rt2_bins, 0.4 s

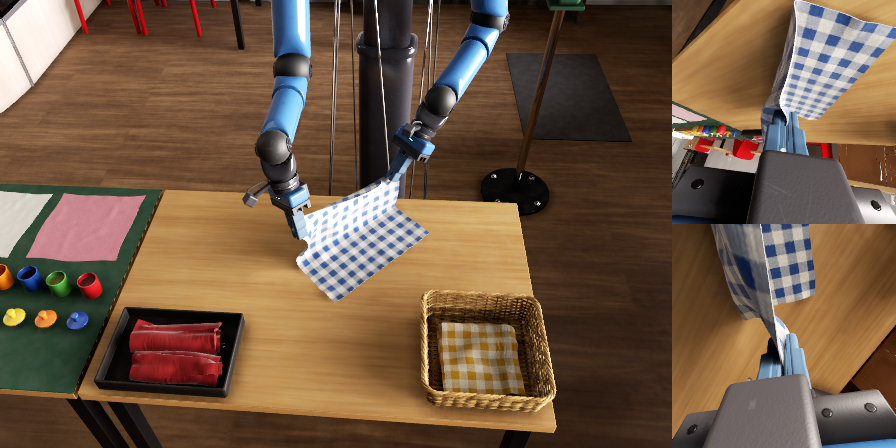R 538 -121 157, 20 23 -95, 61 74 30, 6. L 297 72 149, 43 -45 -78, 64 77 -9, 2. Base. Camera 1448 169 1156, -68 -15 -72, -18 98 -3

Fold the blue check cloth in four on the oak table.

0 127 136 101 105 147 127 243 127 135 103 121 129 129 255 128 128 128
